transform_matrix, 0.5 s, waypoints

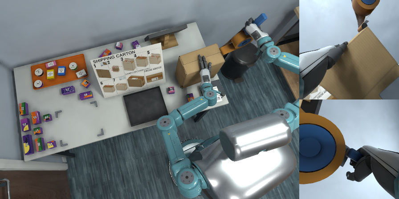R 543 -492 1212, 68 -67 -29, 72 55 43, 0, tips 2 32 121, 16 39 71, 6 39 67. L 490 -195 977, 46 -22 -86, -79 33 -51, 29, tips 55 -104 74, 27 -144 97, 5 -153 102. Base. Camera 173 343 2226, 26 -14 -96, -51 -86 -1
right matrix: 0.125 0.719 0.683 0.543 0.500 0.549 -0.670 -0.492 -0.857 0.425 -0.291 1.212; gripper: 0.000; thumb: 0.002 0.032 0.121; index: 0.016 0.039 0.071; middle: 0.006 0.039 0.067
left matrix: -0.390 -0.795 0.465 0.490 -0.921 0.326 -0.215 -0.195 0.020 -0.512 -0.859 0.977; gripper: 0.029; thumb: 0.055 -0.104 0.074; index: 0.027 -0.144 0.097; middle: 0.005 -0.153 0.102
base: 0.000 0.000 0.000

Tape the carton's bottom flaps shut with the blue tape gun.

right matrix: 0.058 0.739 0.671 0.558 0.177 0.654 -0.735 -0.424 -0.982 0.161 -0.093 1.249; thumb: 0.001 0.033 0.120; index: 0.015 0.039 0.068; middle: 0.008 0.041 0.059
left matrix: -0.392 -0.805 0.445 0.490 -0.920 0.343 -0.191 -0.194 0.002 -0.484 -0.875 0.968; gripper: 0.030; thumb: 0.058 -0.100 0.078; index: 0.028 -0.140 0.101; middle: 0.004 -0.151 0.105
